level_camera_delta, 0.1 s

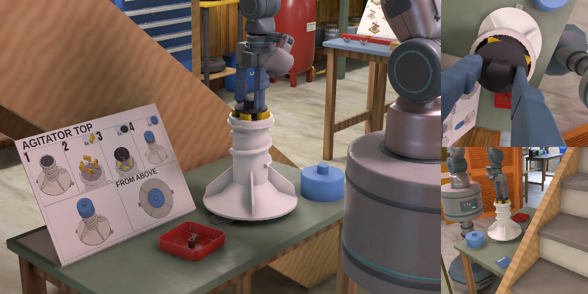R 91 486 1692, -1 100 0, 71 1 -71, 47. Base. Camera 778, 0 34 94, 100 0 0

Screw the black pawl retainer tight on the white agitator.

R506500511501439499500 B500500500
